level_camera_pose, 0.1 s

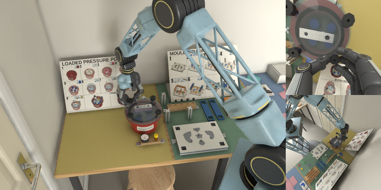R -99 836 982, 0 100 0, -96 0 -27, 24, tips 0 -20 174, 30 15 174, 0 27 178, -30 15 175. Camera 974, -3 64 77, 100 4 0
R475709495500600500404500473024t500500500i500500500m500500500r500500500

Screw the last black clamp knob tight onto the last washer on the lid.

R475709495500600499401500514009t500518493i500496500m500483495r500495499
